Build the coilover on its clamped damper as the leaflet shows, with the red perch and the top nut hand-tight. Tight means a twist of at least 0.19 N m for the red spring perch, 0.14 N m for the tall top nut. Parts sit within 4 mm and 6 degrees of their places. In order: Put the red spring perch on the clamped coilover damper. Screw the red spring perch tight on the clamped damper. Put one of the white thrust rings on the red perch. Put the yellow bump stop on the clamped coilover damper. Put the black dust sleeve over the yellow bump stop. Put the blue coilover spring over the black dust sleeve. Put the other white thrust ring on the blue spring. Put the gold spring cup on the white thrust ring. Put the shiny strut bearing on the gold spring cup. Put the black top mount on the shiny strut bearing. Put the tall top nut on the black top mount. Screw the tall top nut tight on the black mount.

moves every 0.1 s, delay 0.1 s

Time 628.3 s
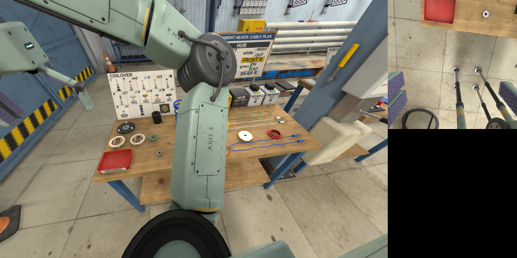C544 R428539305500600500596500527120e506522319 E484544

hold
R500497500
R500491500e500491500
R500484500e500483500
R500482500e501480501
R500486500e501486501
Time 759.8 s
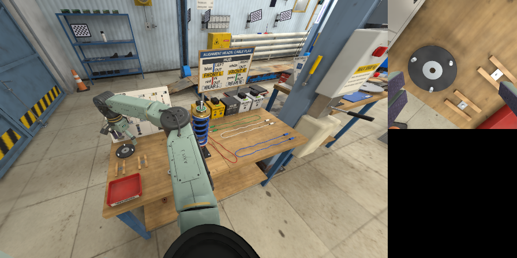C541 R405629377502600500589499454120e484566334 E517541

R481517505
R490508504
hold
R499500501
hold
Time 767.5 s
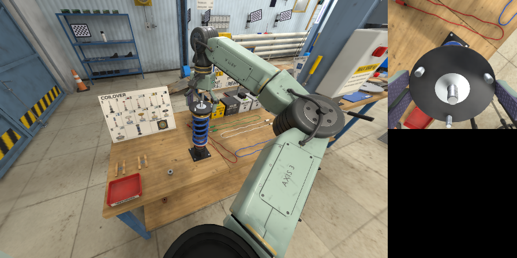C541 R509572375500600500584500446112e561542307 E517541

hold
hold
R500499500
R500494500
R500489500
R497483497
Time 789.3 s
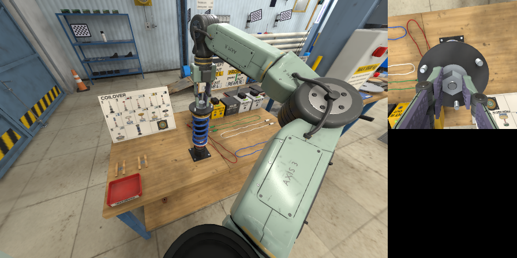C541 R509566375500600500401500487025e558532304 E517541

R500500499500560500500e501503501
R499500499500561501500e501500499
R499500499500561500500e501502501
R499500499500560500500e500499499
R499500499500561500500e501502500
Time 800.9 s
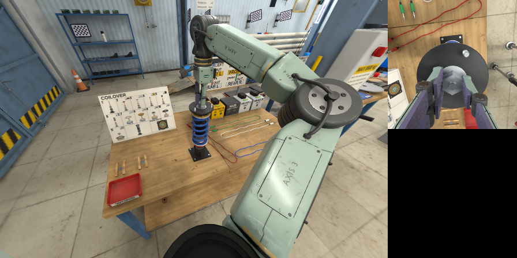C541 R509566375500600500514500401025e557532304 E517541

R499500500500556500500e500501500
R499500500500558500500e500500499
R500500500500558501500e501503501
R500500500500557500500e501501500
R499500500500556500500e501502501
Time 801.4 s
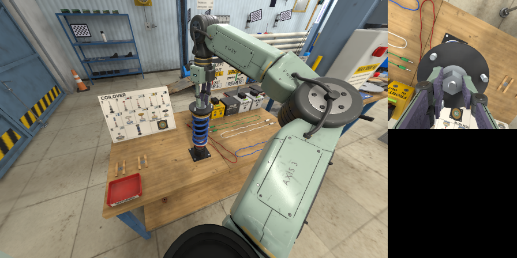C541 R509566375500600500423500437025e558532304 E517541

R499500500500557500500e500500500
R499500500500557500500e500498498
R499500500500558500500e500500499
R499500500500557500500e500500499
R499500500500558500500e501502500
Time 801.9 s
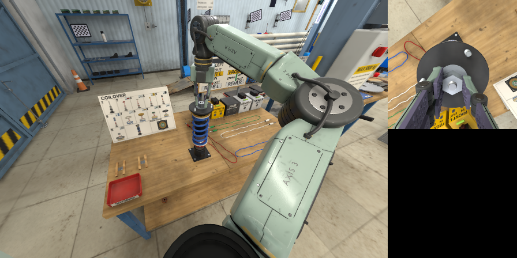C541 R509566375500600500405500532025e558532304 E517541

R499500500500557500500e501500499
R499500500500555500500e501503501
R499500500500550500500
R499500500500542500500e500499499
R499500500500531500500e502505502
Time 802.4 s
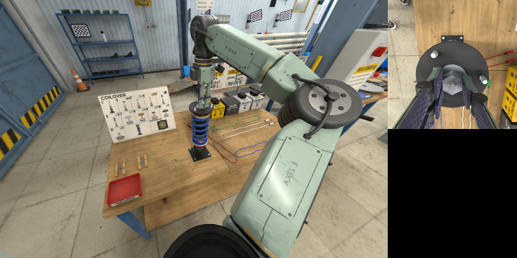C541 R509566375500600500474500597025e558532304 E517541

R499500500500517500500
hold
hold
R500500500500503501510
hold
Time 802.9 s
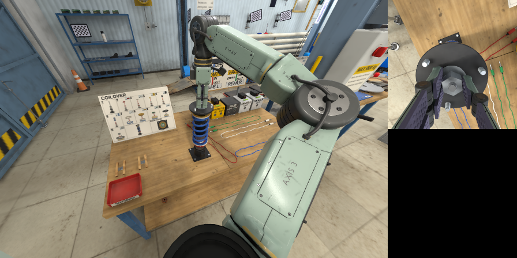C541 R509566375500600500500500600026e558533304 E517541

hold
hold
R501499500
R501495500
R500490500
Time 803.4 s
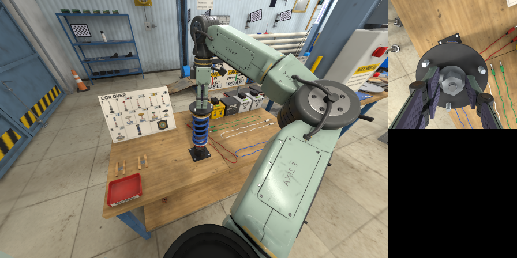C541 R509566375499600500503500600037e558533304 E517541

R500481500
R502475499500500500523
R509477497
R517486493
R529495489
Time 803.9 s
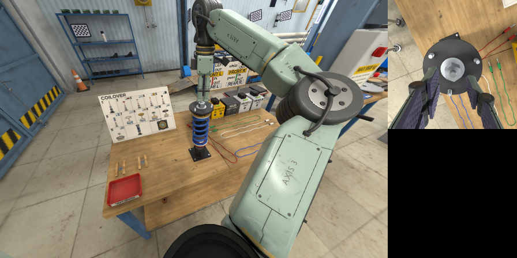C541 R510557374499600500503500600041e556529303 E517541

R538499485e524505479
R546502482e528507475
R547502481e527507474
R542502483e522506476
R534501487e516505481
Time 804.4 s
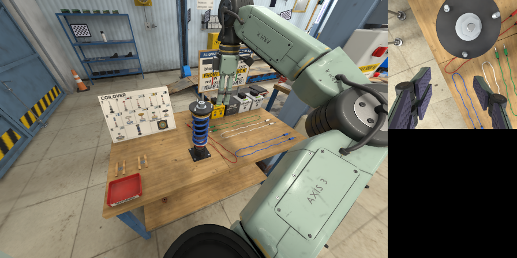C541 R530556366499600500503500600060e567531292 E517541

R524501491500500499500
R515501494
hold
hold
hold
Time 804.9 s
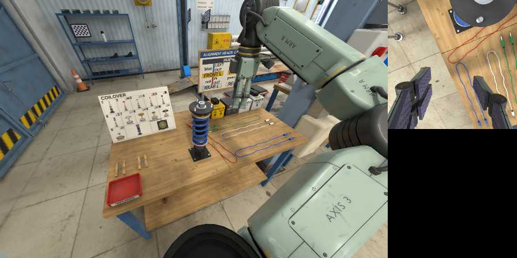C541 R541556361500600501503499600060e573532285 E517541

R500500500
hold
hold
hold
hold
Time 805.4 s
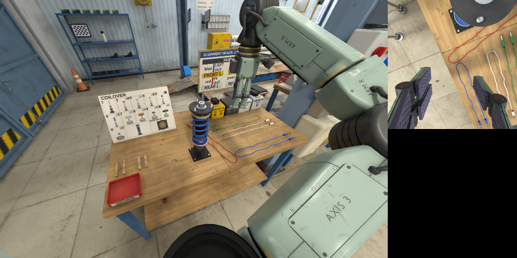C541 R541556361500600500503500600060e573532285 E517541

hold
hold
hold
hold
hold
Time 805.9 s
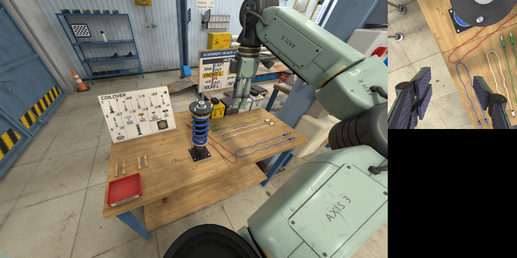C541 R541556361500600500503500600060e573532285 E517541

done
